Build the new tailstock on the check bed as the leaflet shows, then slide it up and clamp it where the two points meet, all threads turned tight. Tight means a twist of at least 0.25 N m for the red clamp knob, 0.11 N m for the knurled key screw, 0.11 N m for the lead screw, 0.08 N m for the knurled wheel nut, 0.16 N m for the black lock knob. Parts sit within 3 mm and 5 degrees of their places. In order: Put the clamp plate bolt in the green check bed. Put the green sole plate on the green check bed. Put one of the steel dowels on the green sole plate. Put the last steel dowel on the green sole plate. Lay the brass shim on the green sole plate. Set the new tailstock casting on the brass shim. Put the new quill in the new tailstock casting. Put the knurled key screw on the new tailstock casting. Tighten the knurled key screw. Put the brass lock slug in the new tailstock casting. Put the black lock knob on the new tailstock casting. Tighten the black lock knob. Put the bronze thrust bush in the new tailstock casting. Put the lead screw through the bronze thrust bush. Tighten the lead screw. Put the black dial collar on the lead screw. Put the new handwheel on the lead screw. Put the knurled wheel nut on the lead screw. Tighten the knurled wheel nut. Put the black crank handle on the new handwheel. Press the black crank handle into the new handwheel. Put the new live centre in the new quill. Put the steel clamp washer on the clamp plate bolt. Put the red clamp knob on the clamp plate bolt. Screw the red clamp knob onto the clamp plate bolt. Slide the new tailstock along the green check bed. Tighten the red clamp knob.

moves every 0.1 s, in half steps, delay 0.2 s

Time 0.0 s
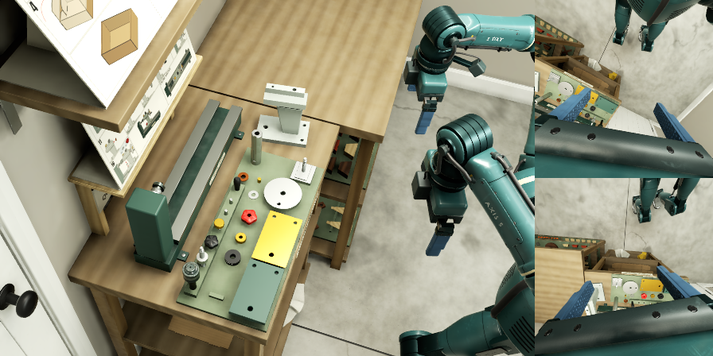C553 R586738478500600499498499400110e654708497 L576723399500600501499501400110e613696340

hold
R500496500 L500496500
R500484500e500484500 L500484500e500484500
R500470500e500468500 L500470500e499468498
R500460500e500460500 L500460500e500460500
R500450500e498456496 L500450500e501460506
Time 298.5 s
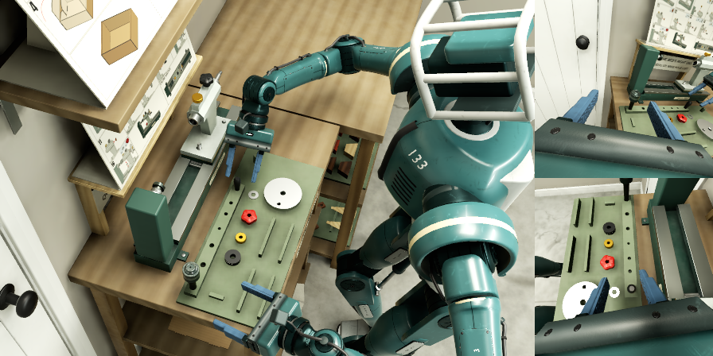C553 R495808479483581444402490514053e563775560 L492782389420527553555499583086e592747313

R489528406543466503500
R491530406543462498500
R493530407542462496500
R497528409540464495500
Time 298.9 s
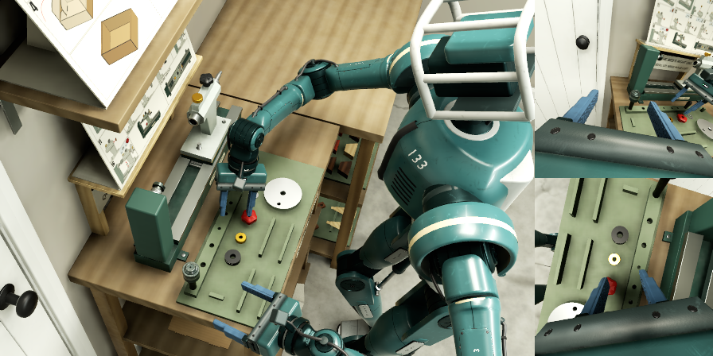C553 R493814457492595471402487484053e542776537 L492782389420527553555499583086e592747313

R500524426531470497500
R500518447523480498500
R501508473511490500500
hold
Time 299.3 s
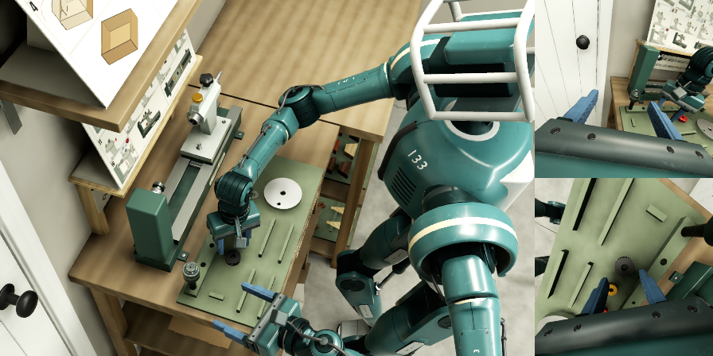C553 R492820440499600497409498458053e529771509 L492782389420527553555499583086e592747313

R500500500
Re497494503
hold
hold
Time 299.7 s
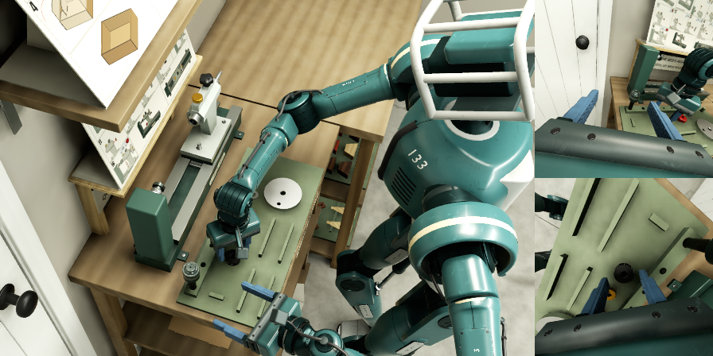C553 R492821438499600500411499455053e529770504 L492782389420527553555499583086e592747313

hold
hold
R500510500501502497500
R501518502500502496500
R501520502
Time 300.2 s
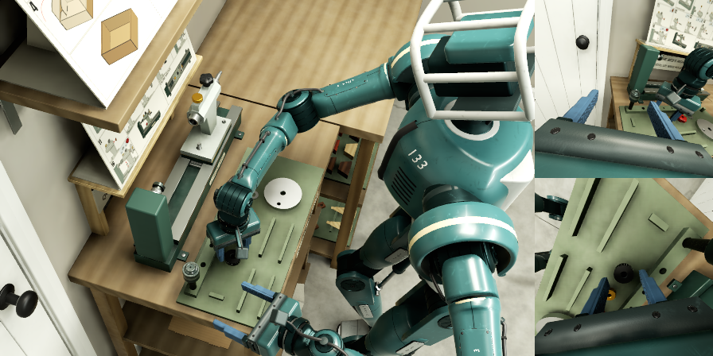C553 R492821438499600500410499456053e528769504 L492782389420527553555499583086e592747313

R498518501
R498516501
R500514500
R500510500
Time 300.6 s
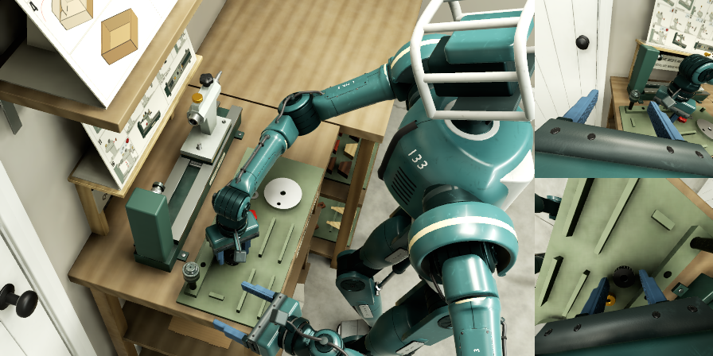C553 R492825438501600500410501456053e529770503 L492782389420527553555499583086e592747313

hold
hold
R500500500500500500460
R500500500500500500460
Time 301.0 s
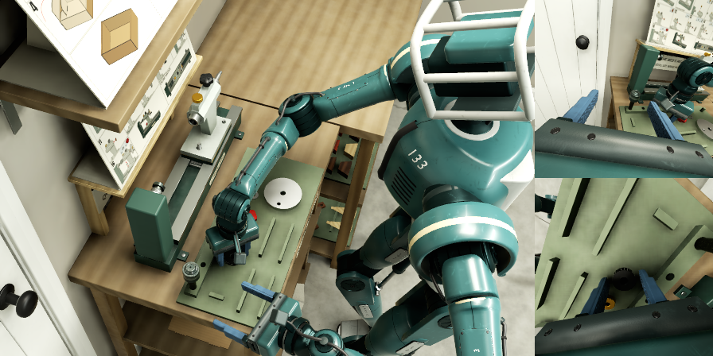C553 R492827438501600500410501456053e529771503 L492782389420527553555499583086e592747313

R500500500500500500460
R500500500500500500461
hold
hold
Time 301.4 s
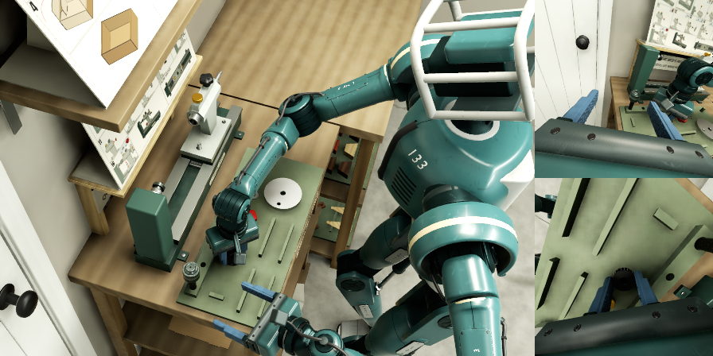C553 R492827438501600500410501456037e529771503 L492782389420527553555499583086e592747313

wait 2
R500486500
R501472502
R500456511493498503500
R500444524484496507500
R501438546470494511500
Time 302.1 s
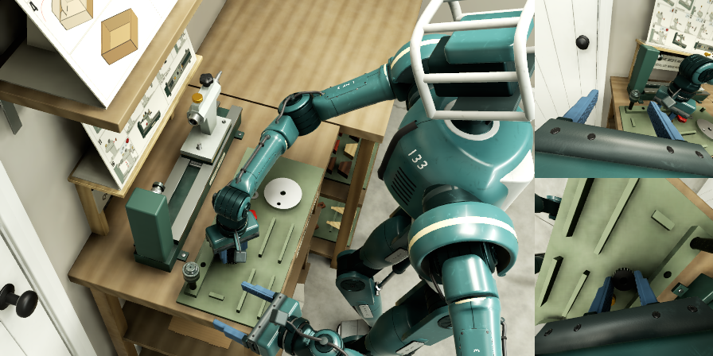C553 R492824438501600500410501456037e529770503 L492782389420527553555499583086e592747313

R503442566456492515500e534512636
R507450584453492517500
R509460593455492518500
R508470595459492516500
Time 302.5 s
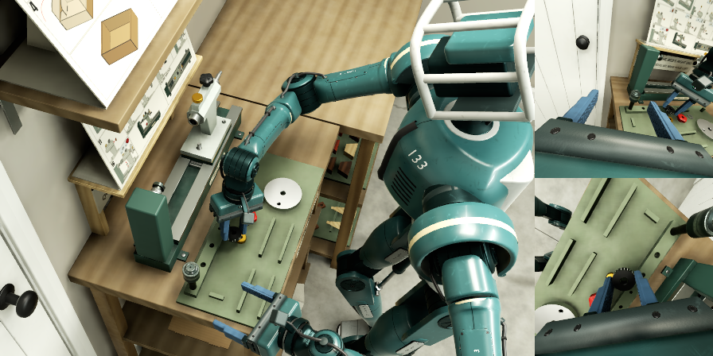C553 R492811447492597478413482454037e533771525 L492782389420526554555499583086e592747313

R508476595463494515500
R508478597465494516500
R512478600467494515500
R510480601469496514500
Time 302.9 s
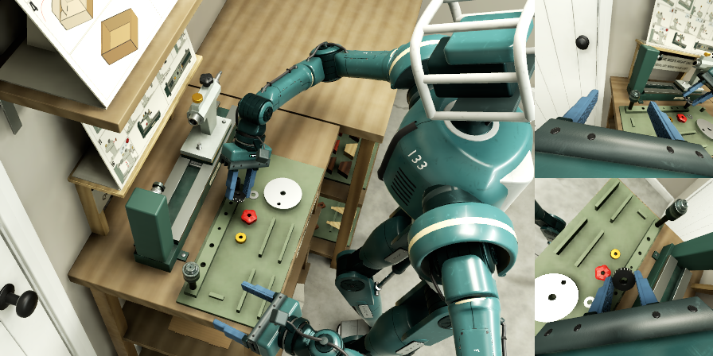C553 R494804468482583448419458460037e552773553 L492782389420527554555499583086e592747313

R507480600471496513500
R507480600473496512500
R508478602475496513500
R506476601473496514500
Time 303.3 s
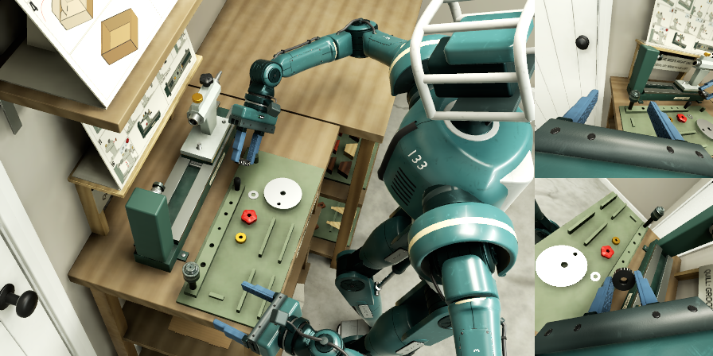C553 R496799491476566429426440469037e573768569 L492782389420527554555499583086e592747313

R503474599471496513500
R499472601471496513500
R497468600472496515500
R489466599470498516500e497514493
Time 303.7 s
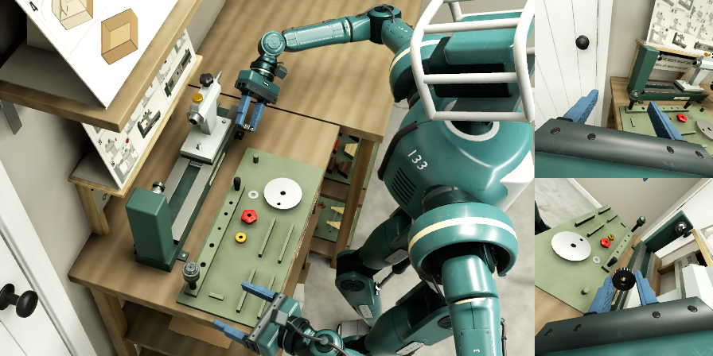C553 R497793514472547416433428482037e586762575 L492782389420526554555499583086e592747313

R480462597466498517500e473526484
R462456587461498520500e440538470
R447454572461498520500
R444464536475498513500
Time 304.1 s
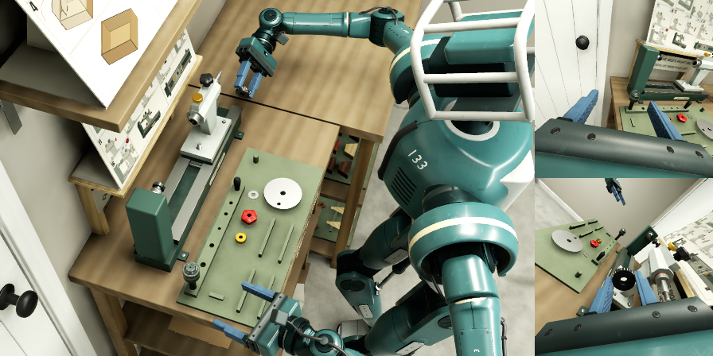C553 R495786537468522408443418500037e586765574 L492782389420526553555499583086e592747313

R450476505489498505500
R469488494
R489496494
hold
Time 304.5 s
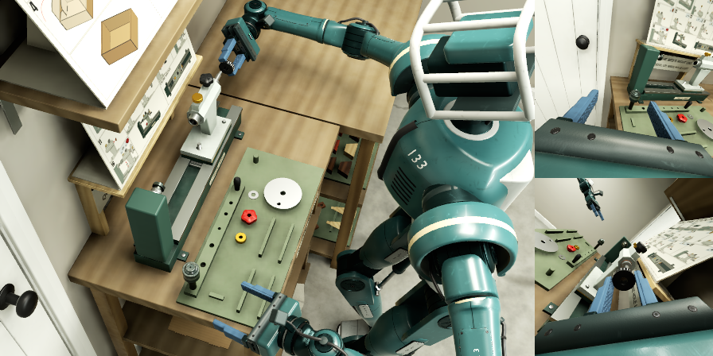C553 R484778547467500405452414516037e569770566 L492782389420527553555499583086e592747313

hold
hold
R498500495
R498502490
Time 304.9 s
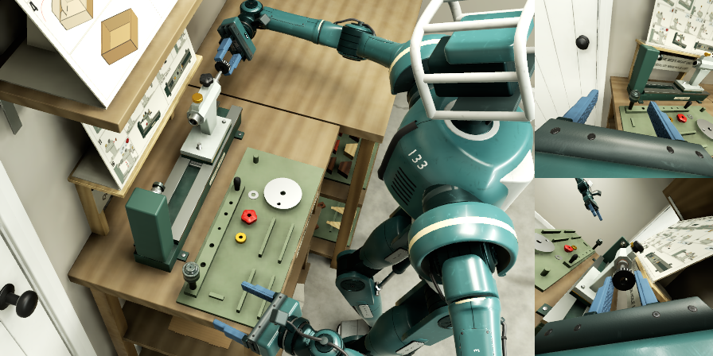C553 R482777546468500405452414516037e567769566 L492782389420527553555499583086e592747313

R497502488
R497500488
R498500490
R498502490
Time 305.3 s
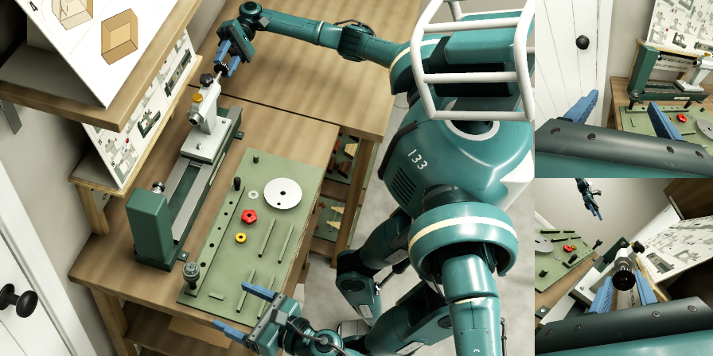C553 R482778544468500405452414516037e567770565 L492782389420527553555499583086e592747313

R495502489
R495502489
R497502488500498500500
R498502490
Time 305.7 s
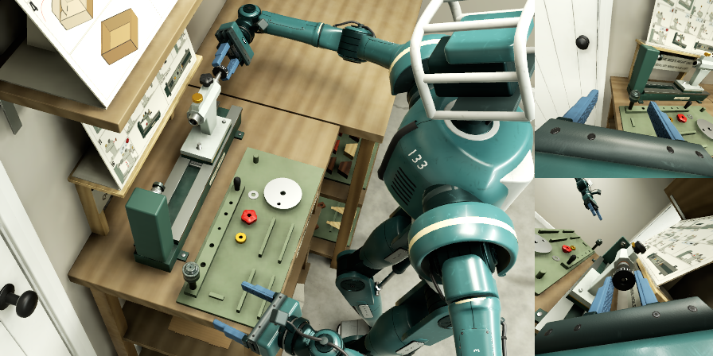C553 R481778542468500405452414516037e568771565 L492782389420527553555499583086e592747313

R498500490
R497500488
R494500487
R496500491
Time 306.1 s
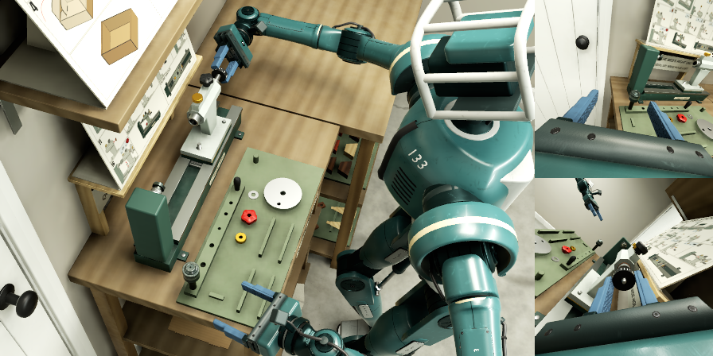C553 R480778539469500405452414516037e567771564 L492782389420527553555499583086e592747313

R496500491
R495500489
R497500488
R495500489
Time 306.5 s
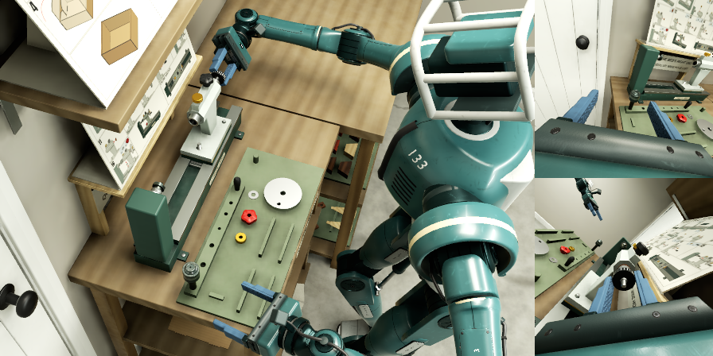C553 R479778537469500405452414516037e567772564 L492782389420527553555499583086e592747313

R496500491
R496500491
R496500491
hold
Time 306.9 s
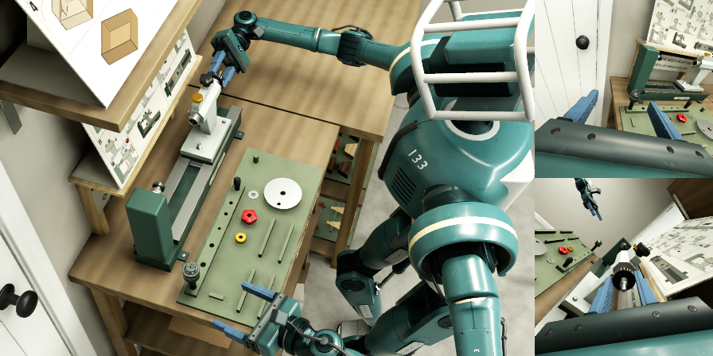C553 R479778535469500405452414516037e567773563 L492782389420527553555499583086e592747313

R500500500
hold
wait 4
R500500500500500500513
hold
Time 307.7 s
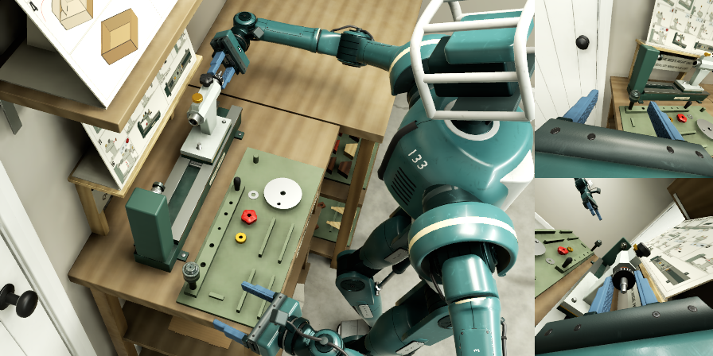C553 R478778534469500405452414516037e567773563 L492782389420527553555499583086e592747313

hold
hold
hold
R503500512
R508500523
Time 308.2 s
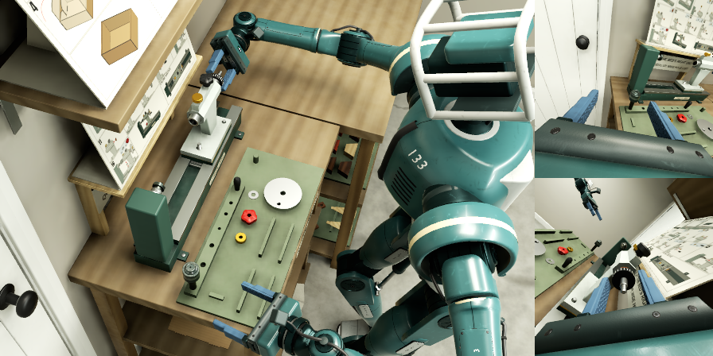C553 R478778534469500405452414516050e567773563 L492782389420527553555499583086e592747313

R514500536
R517502543502500499540
R537508538511500495540
R558518527526500489540
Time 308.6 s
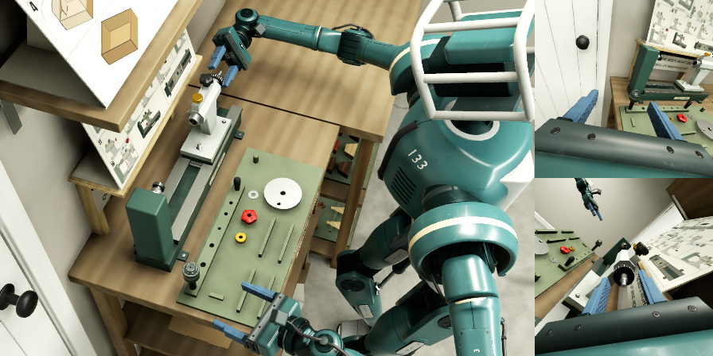C553 R480778539468500405452414516050e567772564 L492782389420527553555499583086e592747313

R572534499538502483540
R576546468546502480540
R569552443545500478532e581428543
R556554429545500478500
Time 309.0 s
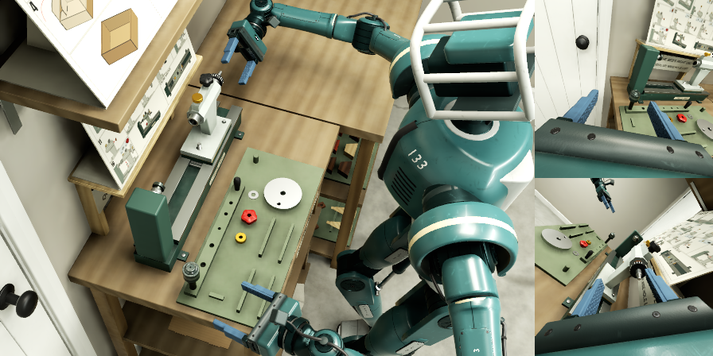C553 R491782544468520407445417501076e580767572 L492782389420527553555499583086e592747313

R548554421544502480500
R541554420542502481500
R537552420544504480500
R531548418545504482500
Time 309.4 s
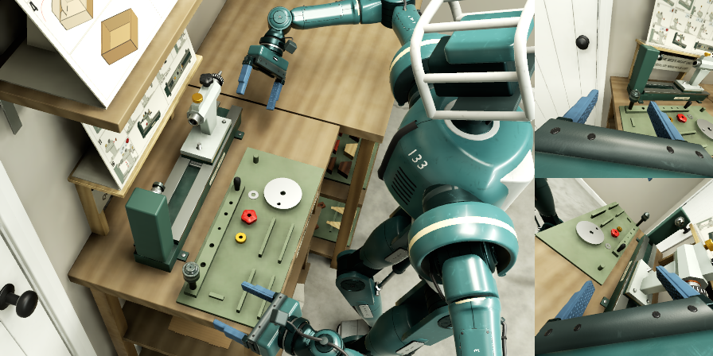C553 R505794530474555421432431475108e593751579 L492782389420527553555499583086e592747313

R529546419545504482500
R526546421546506481500
R525546423549506482500
R523544424549508482500
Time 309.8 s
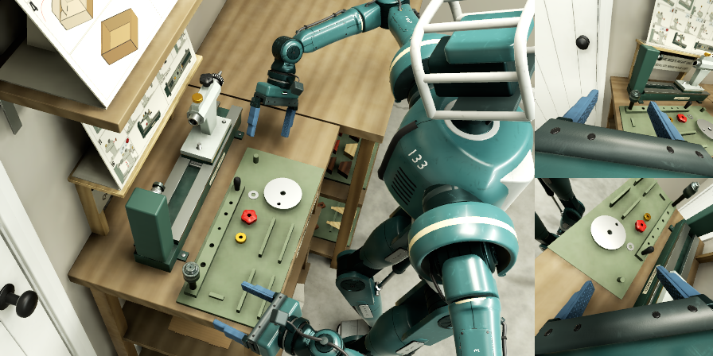C553 R512805511483581445423454456108e588755578 L492782389420527553555499583086e592747313

R523542424549508482500
R526540425547506483500
R522532437538506487500
R517522455525504493500e444522438
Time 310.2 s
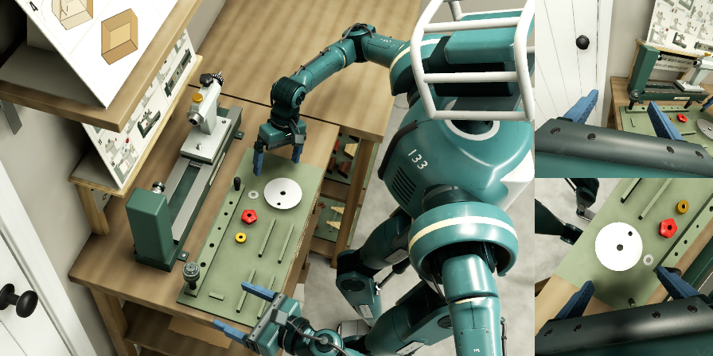C553 R518815494494598479416483448108e568773563 L492782389420527553555499583086e592747313

R509512476514502496500e469504470
hold
hold
hold
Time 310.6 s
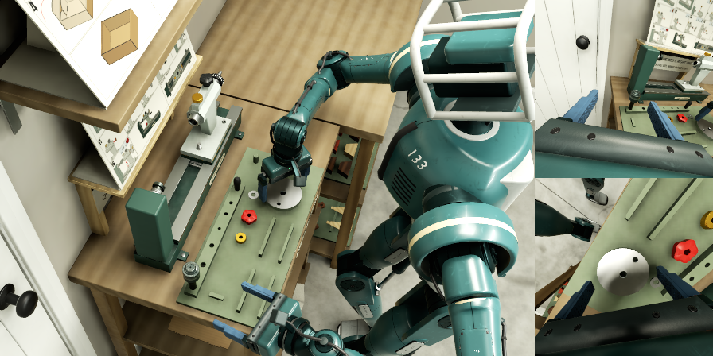C553 R522820483500600501414500449108e554779549 L492782389420527553555499583086e592747313

R502508499
R502516499
R500520500
R501520502
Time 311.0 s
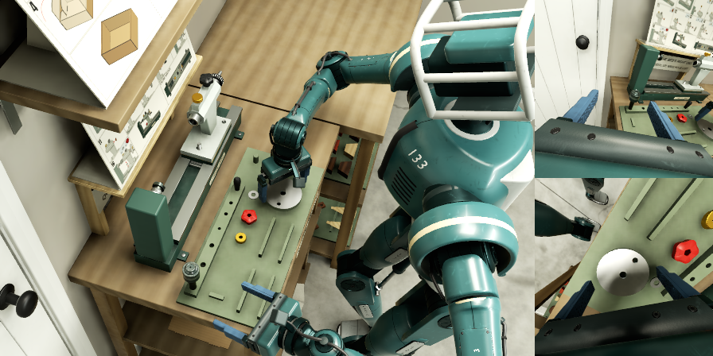C553 R522821483500600501414500449108e555780549 L492782389420527553555499583086e592747313

R501520502
R500518500497500499500
R502510499
hold
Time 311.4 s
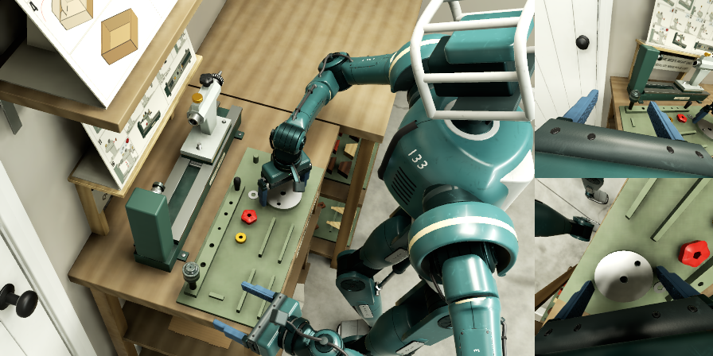C553 R522825483500600501414500449108e556781549 L492782389420527553555499583086e592747313

R500500500
R500500500500500500460
R500500500500500500460
R500500500500500500460
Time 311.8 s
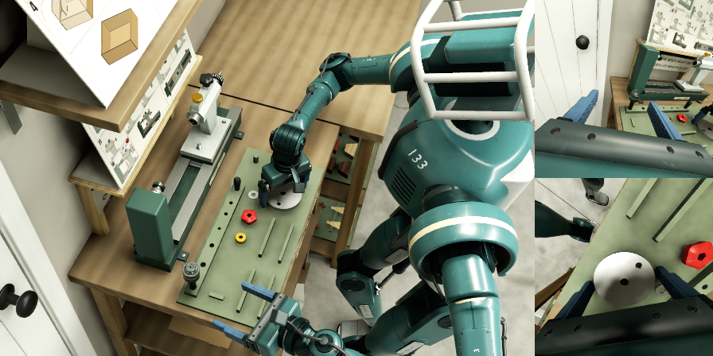C553 R522827483500600500414500449108e557781550 L492782389420527553555499583086e592747313

R500500500500500500460
R500500500500500500490
R500500500500500500490
R500500500500500500490
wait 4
R500488500
R500474500500498500500
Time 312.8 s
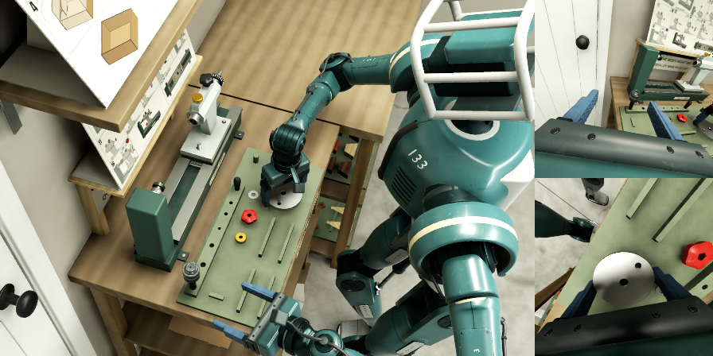C553 R522827483500600500414500449095e557781550 L492782389420527553555499583086e592747313

R498460501499492503500
R497454503494484507500
R493454514484462514500
R487456525474440520500
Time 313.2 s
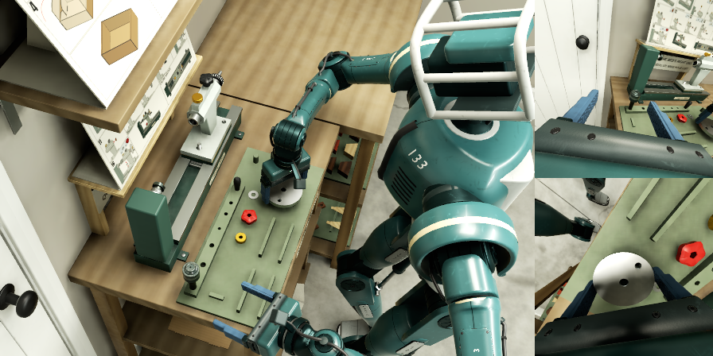C553 R522822483500600499416499446095e556780550 L492782389420527553555499583086e592747313

R485460540471430524500
R483460551472428526500
R481460561474430529500
R480462568474434536500
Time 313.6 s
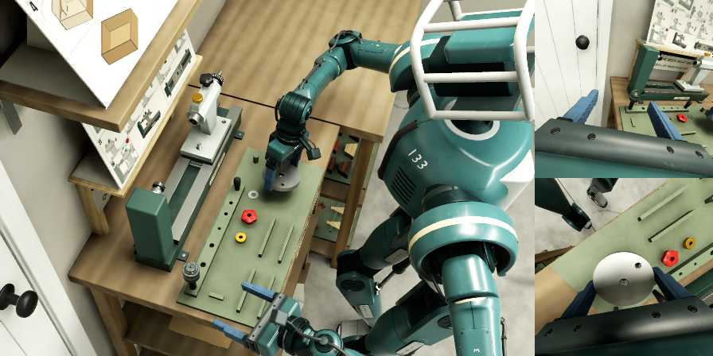C553 R520812489490597480445478420095e564771563 L492782389420527554555499583086e592747313

R479466571479440540500
R480468568481446541500
R478472564483450540500
R478474564485452540500
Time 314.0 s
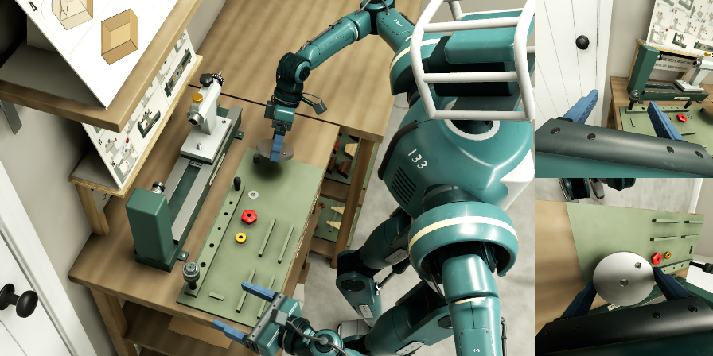C553 R515804503482587454498453412095e582754577 L492782389420526554555499583086e592747313

R480476564485454540500
R476474563485458546500
R474474564486462552500
R472474565487462559500
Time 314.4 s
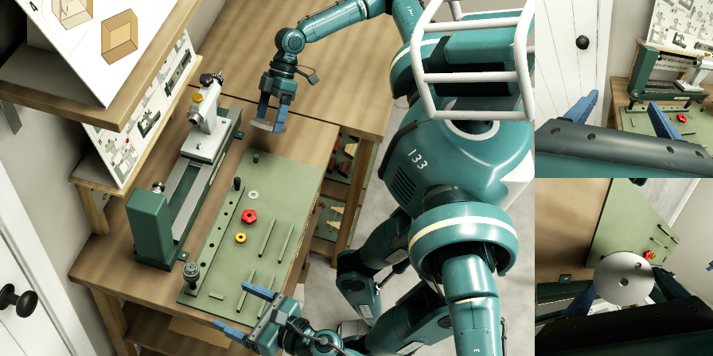C553 R511798518478574436544449426095e591742581 L492782389420527553555499583086e592747313

R468472565486460566500
R462470563485460570500
R462470557486462572500e470562487
R457468546488470576500e461566482
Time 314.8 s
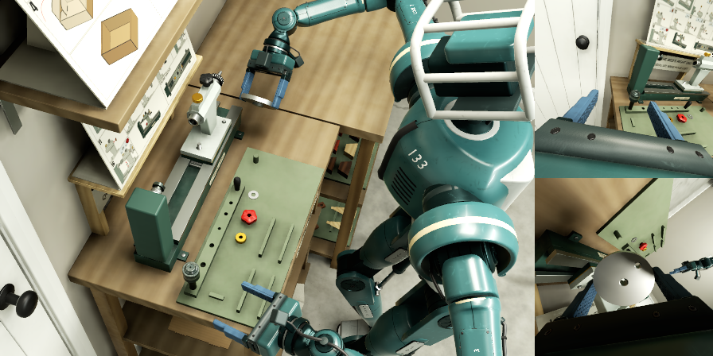C553 R504793533471554421581470449095e593742581 L492782389420527553555499583086e592747313

R451466537489478579500e458584470
R447464528489484579500e448594457
R445464520489486577500
R448466510489488568500
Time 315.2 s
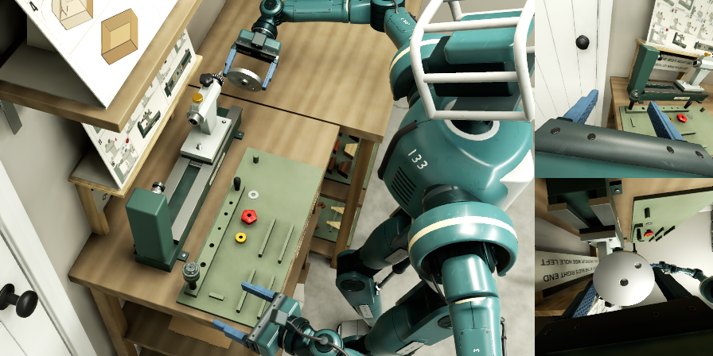C553 R495786544467527410594518471095e585758577 L492782389420527553555499583086e592747313

R456472500493492553500
R473480494497496532500
R489490496499498513500
hold
